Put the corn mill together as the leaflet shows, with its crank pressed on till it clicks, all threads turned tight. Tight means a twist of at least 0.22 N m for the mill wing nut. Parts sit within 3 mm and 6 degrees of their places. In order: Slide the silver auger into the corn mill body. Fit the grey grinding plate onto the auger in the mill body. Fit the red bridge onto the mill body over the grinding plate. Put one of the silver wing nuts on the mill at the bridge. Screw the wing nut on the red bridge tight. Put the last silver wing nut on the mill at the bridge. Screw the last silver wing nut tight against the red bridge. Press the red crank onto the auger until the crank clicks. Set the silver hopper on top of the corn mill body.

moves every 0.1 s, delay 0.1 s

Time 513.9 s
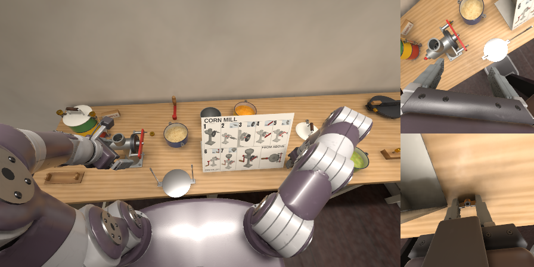C556 R620713341499600500600501507035e597593317 L431633316510590542576520438094e453532253 E497556

R499469500
R499466499
R499465499
R499470499
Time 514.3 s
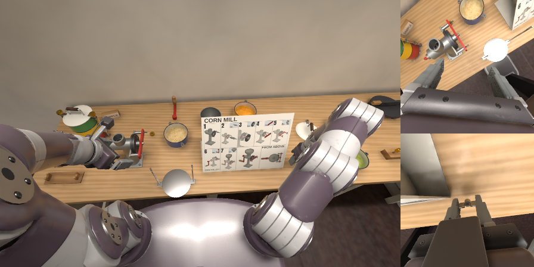C556 R621702341501600500600499507035e595584315 L431633316510590542576520438094e453532253 E497556

R500482500
R499494499500500501500
hold
hold
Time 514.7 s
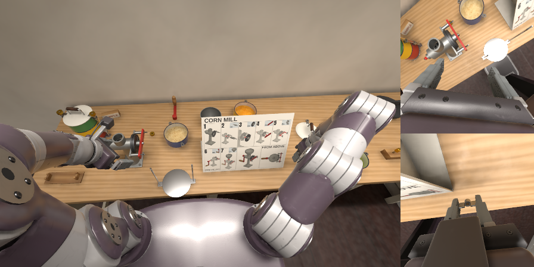C556 R620694341500600500600500507035e594578314 L431633316510590542576520438094e453532253 E497556

R477495500498495501500
R453491500496490503500
R443488501496488503500
R442488501496487504500
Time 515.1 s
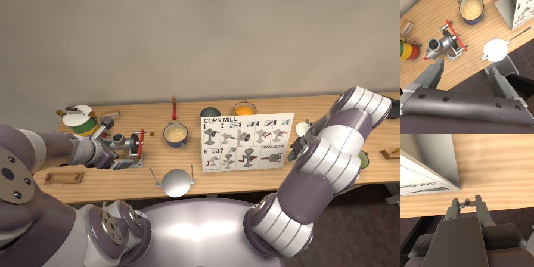C556 R611692341498600497599502514035e588575316 L431633316510590542576520438094e452532253 E497556

R443487501496486503500
R444487500497485503500
R445486500498484502500
R446484501499483502500
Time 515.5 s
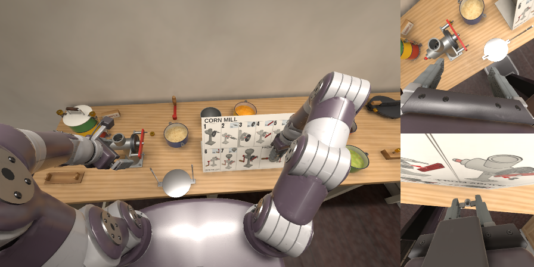C556 R588687342496600492594507533035e575568320 L431633316510590542576520438094e453532253 E497556

R450484502501481500500
R456485502504477499500
R463486503508473498500
R467487504510471497500
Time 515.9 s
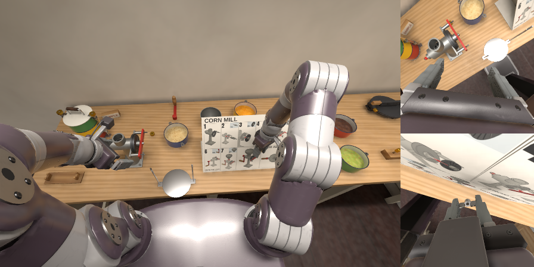C556 R567681344499600492581505559035e559561320 L431633316510590542576520438094e453532252 E497556

R468487504511470497500
R467487504512470498500
R466487504512470499500
R465486505513470500500
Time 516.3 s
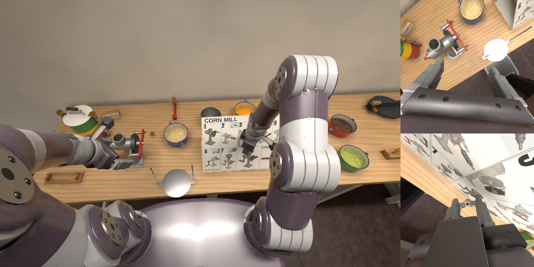C556 R553676346504600509548490587035e548555315 L431633316510590542576520438094e453532253 E497556

R464486505514470501500
R463487504514471501500e486493482 Le500499500
R461487503514471502500
R460486503515471503500
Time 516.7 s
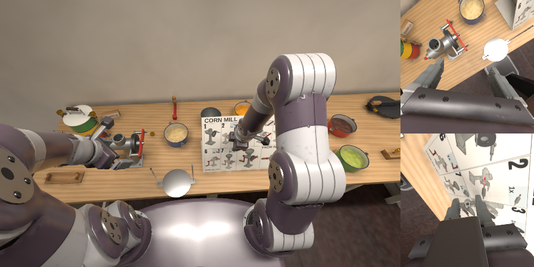C556 R538670349497596529507472596035e541550307 L431633316510590542576520438094e453531253 E497556

R459485504515472503500
R458484504516472504500
R457483504517472505500
R456483504517472506500
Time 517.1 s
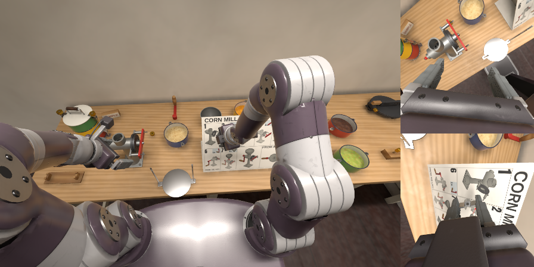C556 R521663351478587544470451582035e537548302 L431633316510590542576520438094e453531253 E497556

R455482503517473507500
R455482503518474508500
R455482502518474509500
R454484501518474509500
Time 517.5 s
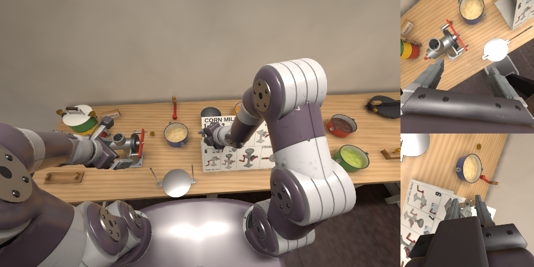C556 R499655353450570551447429545035e534550302 L431633316510590542576520438094e453531253 E497556

R452487498518474510500
R451492495517474512500
R451499491516474513500
R453506488515474514500
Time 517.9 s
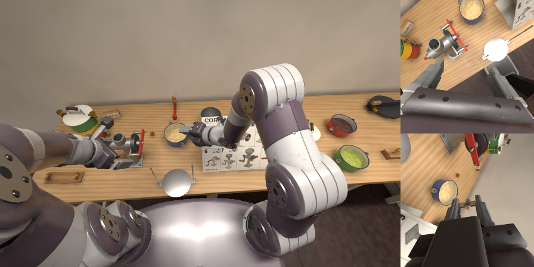C556 R481651352426552543447416509035e530556307 L431633316510590542576520438094e453531253 E497556

R455514485515475515500
R459518483515476517500
R465520482514478517500
R470519483514480517500
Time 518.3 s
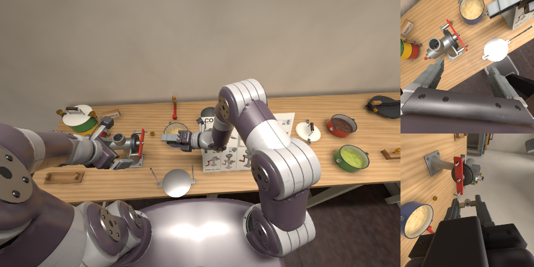C556 R461656347406527520468409474035e522574318 L431633316510590542576520438094e454531253 E497556

R475517484514483516500
R480514487512487515500
R490508492507493509500
R498503497
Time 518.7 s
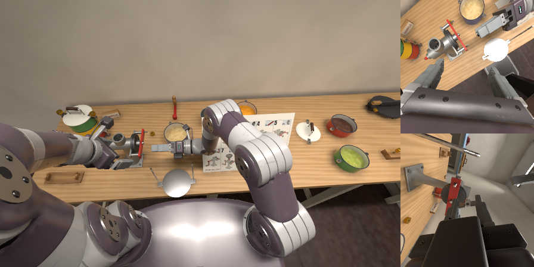C556 R449663340400503497499413452035e515596324 L431633316510590542576520438094e454531253 E497556

hold
hold
hold
hold
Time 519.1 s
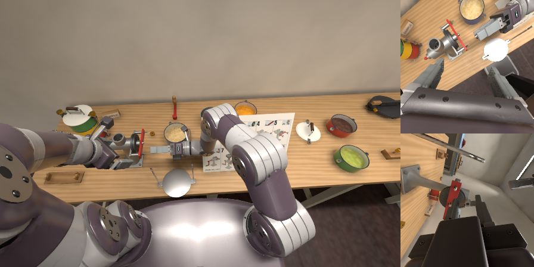C556 R448664340400500496502414450035e515599325 L431633316510590542576520438094e454531253 E497556

R501500500
R502500500
hold
hold
hold
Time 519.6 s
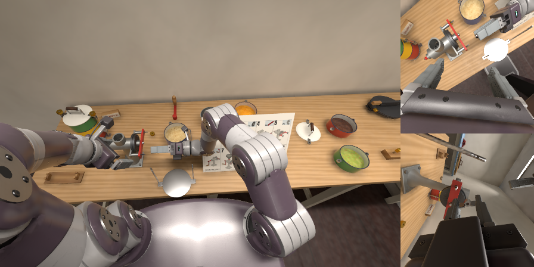C556 R449664340400500496502414450035e515599325 L431633316510590542576520438094e454531253 E497556

R492510497
R484520495
R483520495
R486513496
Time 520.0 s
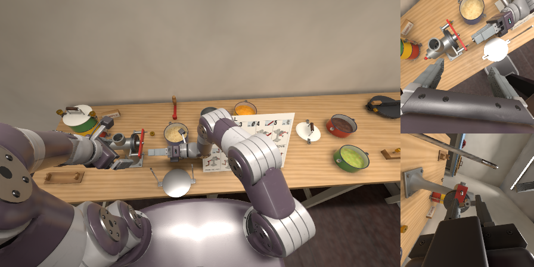C556 R444670339400500495503414450035e512604324 L431633316510590542576520438094e454531253 E497556

R492507498
hold
hold
hold
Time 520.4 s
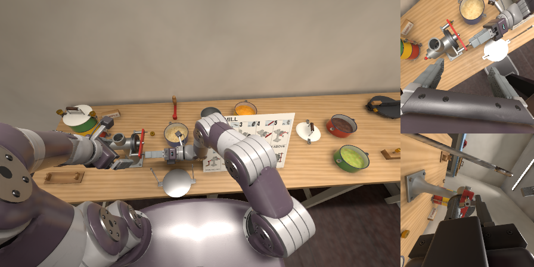C556 R441673339400500496502414450035e509607323 L431633316510590542576520438094e454531253 E497556

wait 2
R500498499
R498498499
R497498499
R497499499
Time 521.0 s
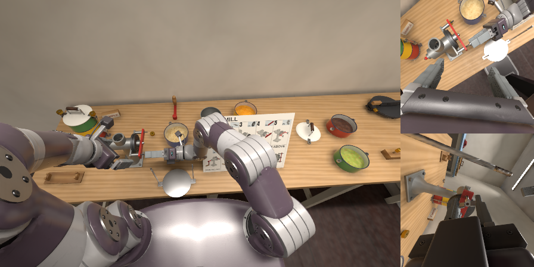C556 R441672339400500496502414450035e509607323 L431633316510590542576520438094e454531253 E497556

R497499499
R497499499
hold
R500499498
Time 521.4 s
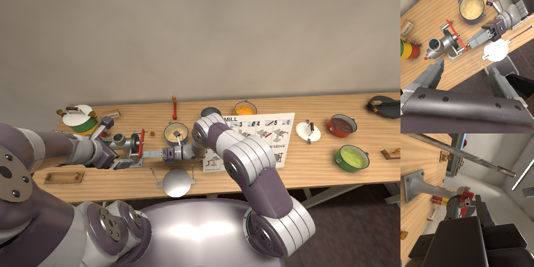C556 R439672339400500496502414450035e508607322 L431633316510590542576520438094e454531253 E497556

hold
hold
R501499499
hold
hold
R501499498
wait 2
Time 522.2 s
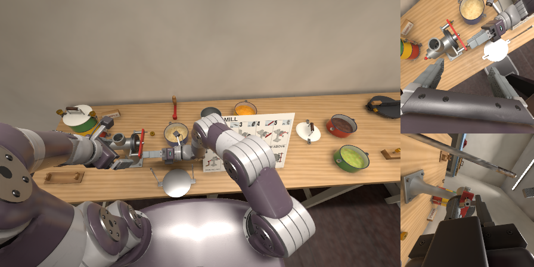C556 R439672338400500496502414450035e508607322 L431633316510590542576520438094e454531253 E497556

R498498498
R494498498
R493498497
R494499497
R497498497500499500500
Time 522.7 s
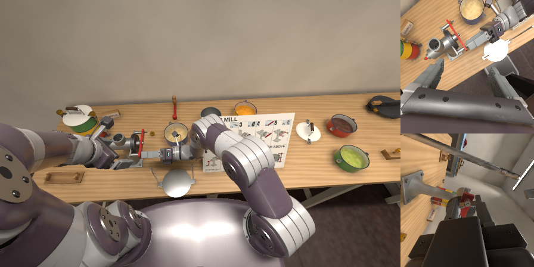C556 R437672338400501496501414450035e506607321 L431633316510590542576520438094e454531252 E497556

hold
hold
hold
R498498497
R498498497496499500500
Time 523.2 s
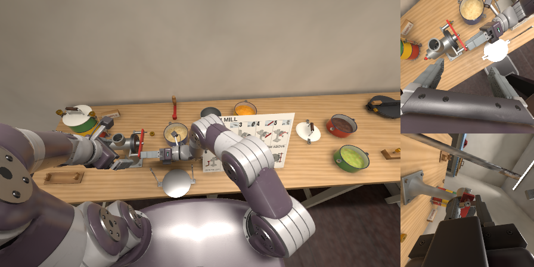C556 R436672338400501496501413450035e506607321 L431633316510590542576520438094e453531252 E497556

R499498497476500499500
R499498497454500498500
R498498497443500497500
R498498497440500497500
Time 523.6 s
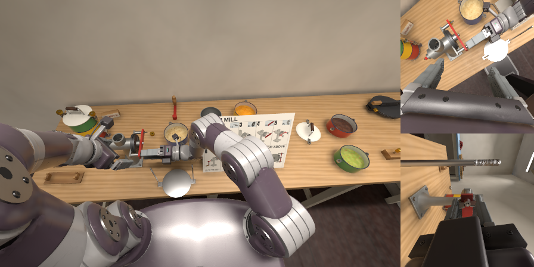C556 R436672338400501496499400493035e506607322 L431633316510590542576520438094e454531252 E497556

R498498497440500497500
R499498497440500498500
R499498497440500498500
R499498497440500497500
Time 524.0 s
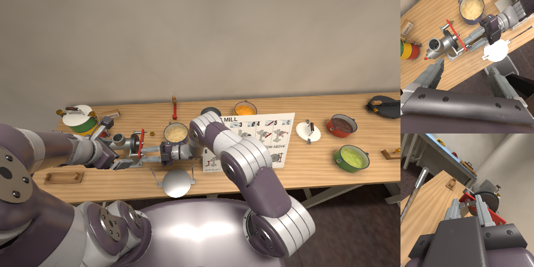C556 R436672338400501496496430572035e505606323 L431633316510590542576520438094e454531252 E497556

R499498497440500497500
R499498497439501498500
R499498497440501498500
R499499497440501498500
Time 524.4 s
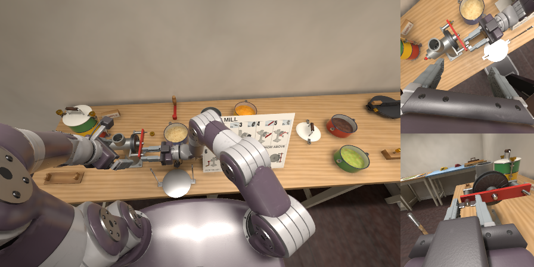C557 R436672338400501495496512599035e504606324 L431633316510590542576520438094e454531252 E497556

R499498497440501497500
R499498496443501497500
R499498496460500498500
R499498496479500499510
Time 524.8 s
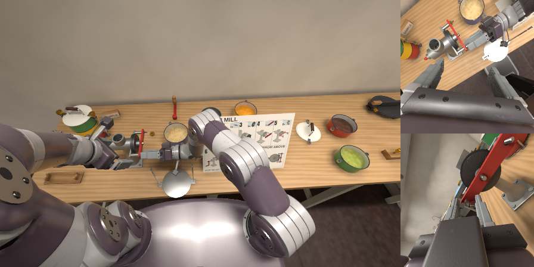C557 R436672338400501496498581559035e504606324 L431633316510590542576520438094e454531252 E497556

R499498496492500500509
hold
hold
R502500501503500500500
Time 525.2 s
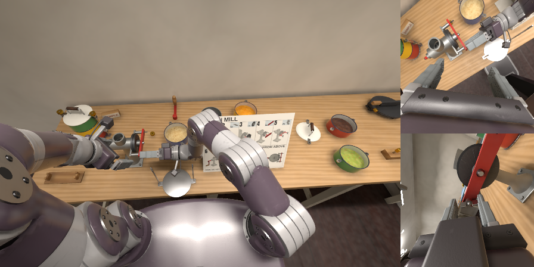C556 R436672338400501496498587549044e504606325 L431633316510590542576520438094e454531253 E497556

R502499500524500501500
R501499499546500503500
R501499498557500503500
R501499498560500503500
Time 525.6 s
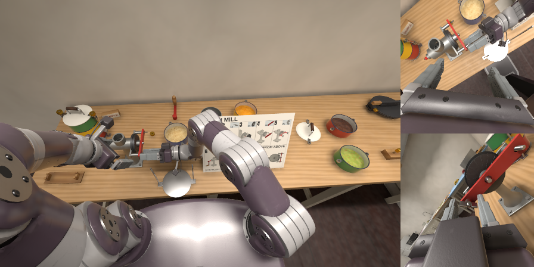C556 R436672338400501496497558582044e504606324 L431633316510590542576520438094e454531253 E497556

R501498499560499503500
R501499499559499503500
R501499499560500503500e500500500
R501500498560500503500
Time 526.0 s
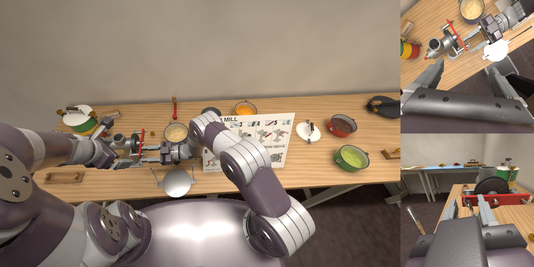C556 R436672338400501495495473596044e505606324 L431633316510590542576520438094e454531253 E497556

R501500498559500503500
R501499499559499504500
R501499500560499504500
R501499500560500503500
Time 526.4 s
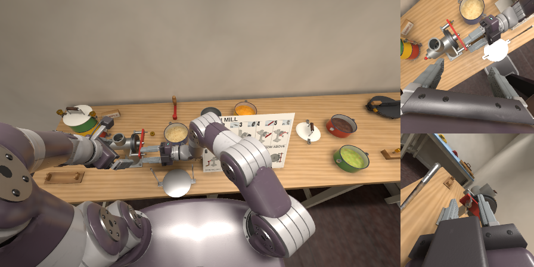C556 R436672338400500495498405530044e505607323 L431633316510590542576520438094e454531253 E497556

R501499499559500503500
R501499498556500503500
R501499499540500503500
R501500499521500501483
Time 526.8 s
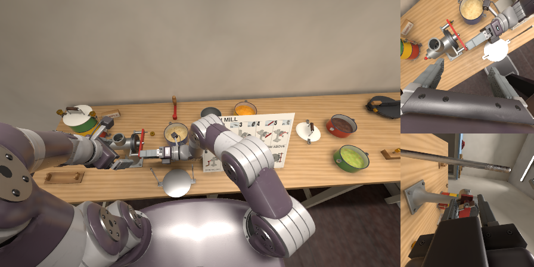C556 R436672338400501496501408460044e506607321 L431633316510590542576520438094e454531253 E497556

R501499499508500500500
hold
hold
R501497498496500500500
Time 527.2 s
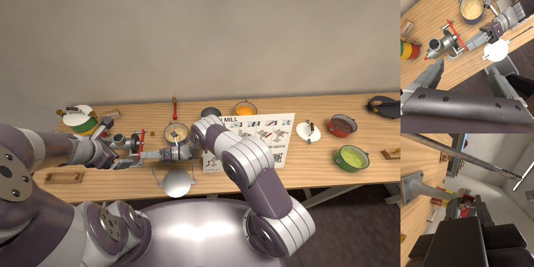C556 R436673338400501496501414450035e506607321 L431633316510590542576520438094e454531252 E497556

R501497498476500499500
R501497498454500498500
R501498498442500498500
R501498498441501498500
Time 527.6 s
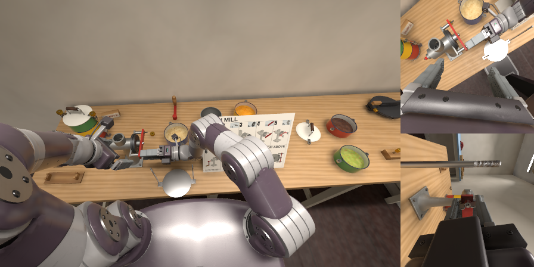C556 R436672338400501496499400503035e506607322 L431633316510590542576520438094e454531252 E497556

R501498498440501497500
R502498498440500497500
R502499498441500498500
R502499498440501498500
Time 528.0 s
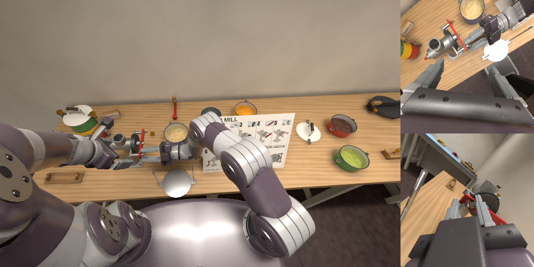C556 R436672338400501495496431572035e505606322 L431633316510590542576520438094e454531252 E497556

R502499498440501497500
R502499497441501497500
R502500497440501497500
R502500497440501497500
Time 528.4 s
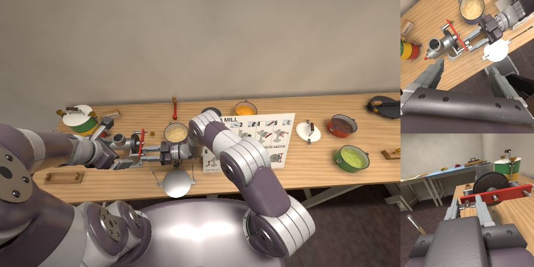C557 R436672338400501495496523597035e505606323 L431633316510590542576520438094e454531252 E497556

R502500497441501497500
R502499496443501497500
R502499496460501498500
R502499496479500499500
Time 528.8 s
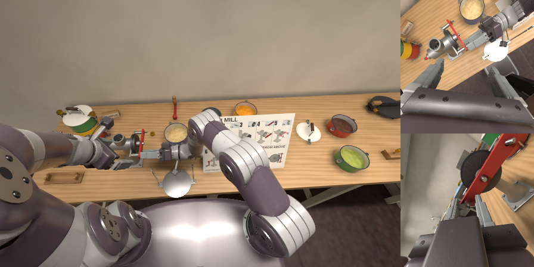C557 R436672338400501496498581558035e504606324 L431633316510590542576520438094e454531252 E497556

R502499495492500500500
hold
hold
R502498496
R502498497501499500510
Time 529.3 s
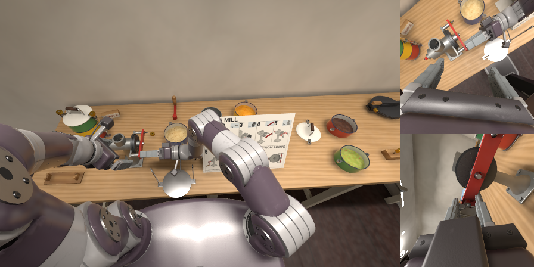C557 R436672338400501496499588548035e504606324 L431633316510590542576520438094e454531252 E497556

R502498497501499500509
hold
R501499499500500500500
R501499500504500500500
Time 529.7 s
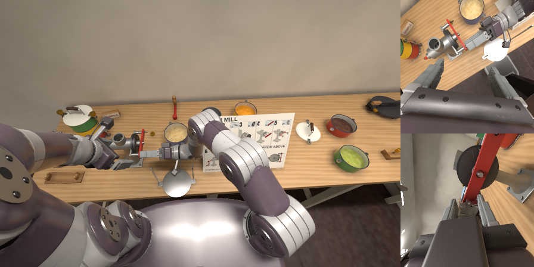C556 R436672339400501496498587549044e504606325 L431633316510590542576520438094e454531253 E497556

R501499500524500501500
R501499499547500503500
R501499498557500504500
R501499497560500503500
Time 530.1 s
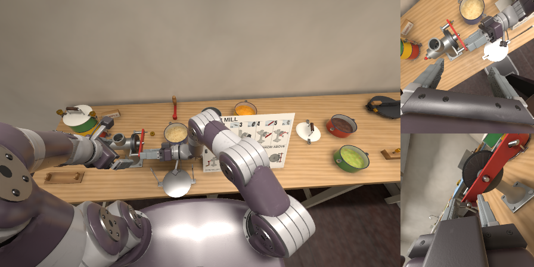C556 R436672338400501496497566575044e504606324 L431633316510590542576520438094e454531253 E497556

R501499498559500503500e499499501
R501499499559499503500
R501500499559499503500
R501499498560500503500
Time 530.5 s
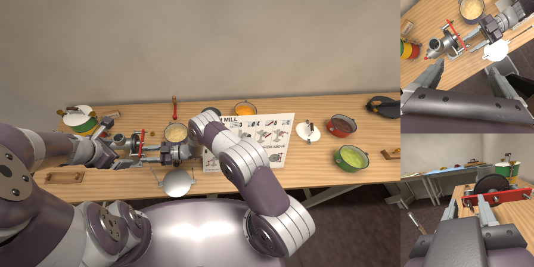C556 R436672338400501495495473596044e504606324 L431633316510590542576520438094e454531253 E497556

R501499498559500503500
R501499498560500503500
R502500498559500503500
R501500499559500503500
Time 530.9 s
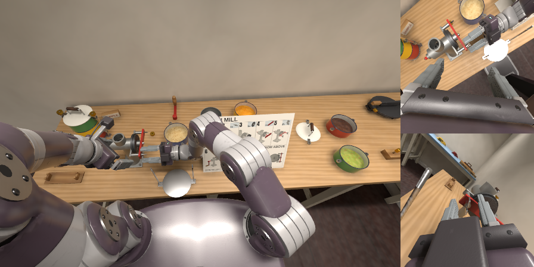C556 R436672338400501496497413550044e505606323 L431633316510590542576520438094e454531253 E497556

R501500500559499504500
R501500499556499503500
R501500499539500502500
R501499499518500501483
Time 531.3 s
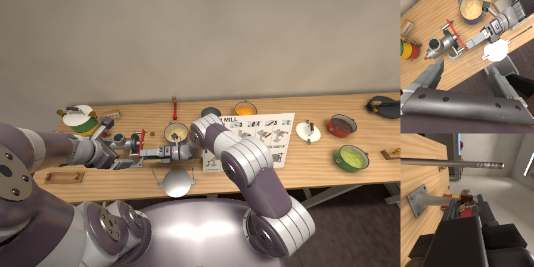C556 R436673338400501495501405467044e506607322 L431633316510590542576520438094e454531253 E497556

R501499499506500501500
hold
hold
R501497499496500500500
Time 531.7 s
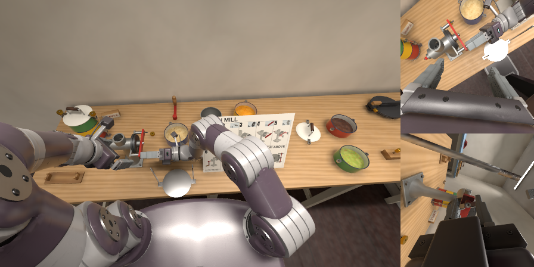C556 R436673338400501496501412452035e506608321 L431633316510590542576520438094e454531253 E497556

R501497499475500499500
R501497499453500498500
R501497499443501498500
R501497499442501498500
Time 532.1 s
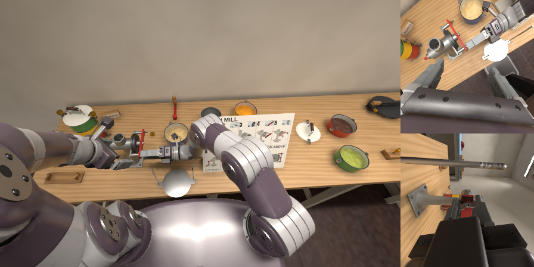C556 R436673338400501495499401486035e506607322 L431633316510590542576520438094e454531253 E497556

R501497499441501497500
R501497499440501497500
R501498499441501498490
R501498499441501498500
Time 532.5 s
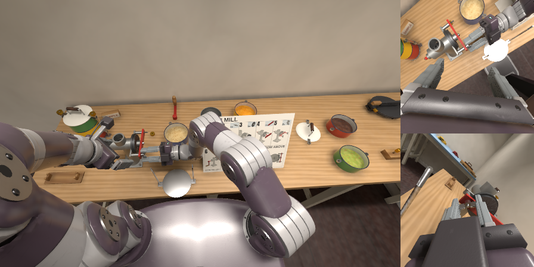C556 R436672338400502495496426567035e505606323 L431633316510590542576520438094e454531253 E497556

R501499499441501498500
R501499499441501497500
R501499498441501497500
R501499498441501497500
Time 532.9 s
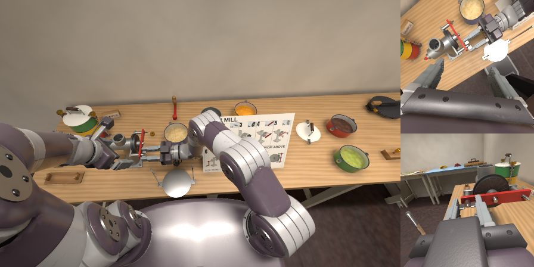C556 R436672338400501495495504600035e505606324 L431633316510590542576520438094e454531253 E497556

R502499498440501497500
R502499498444501497500
R502499497462501498500
R502498497482501499510
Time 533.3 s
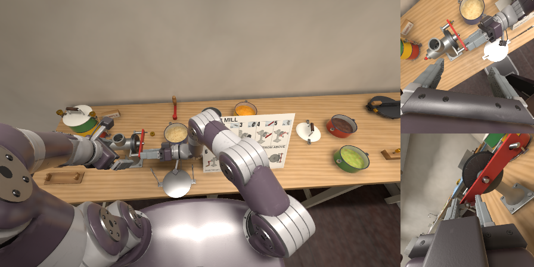C557 R436672339400501495498582557035e504606325 L431633316510590542576520438094e454531252 E497556

R502498497494501500509
hold
hold
R501500499504500500500
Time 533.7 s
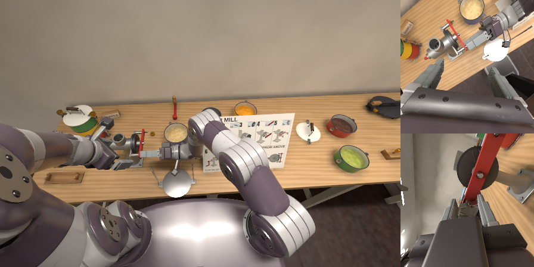C556 R436672339400500495498587549044e504606325 L431633316510590542576520438094e454531253 E497556

R500500500524500501500
R501499499546500502500
R501499498557500503500
R501499497559500503500
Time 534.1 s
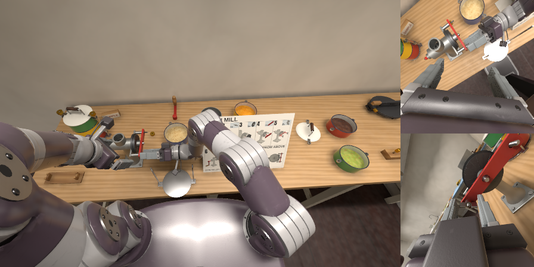C556 R436672339400501496497565576044e504606324 L431633316510590542576520438094e454531253 E497556

R501498498559499503500
R501499498559499503500e500500501
R501499499560500504500
R501500499559500504500
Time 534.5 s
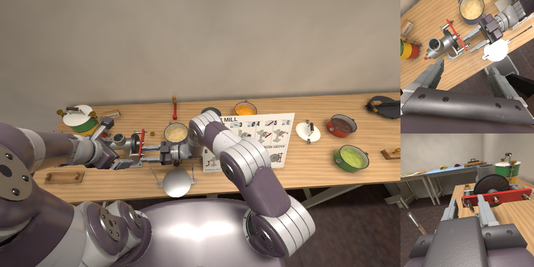C556 R436672338400501495495484599044e504606324 L431633316510590542576520438094e453531253 E497556

R501500498559500503500
R501499498559500503500
R501499499560500503500
R501500499560500503500
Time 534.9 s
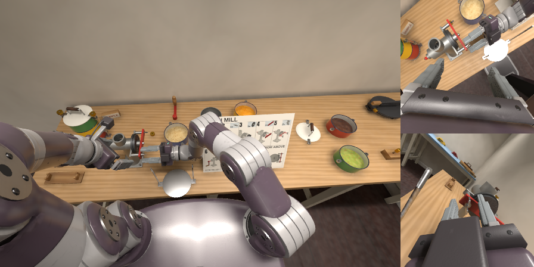C556 R436672338400501496497414550044e505607323 L431633316510590542576520438094e453531253 E497556

R501500499560499503500
R501500499556499503500
R502499499539500502500
R501499499521500502483
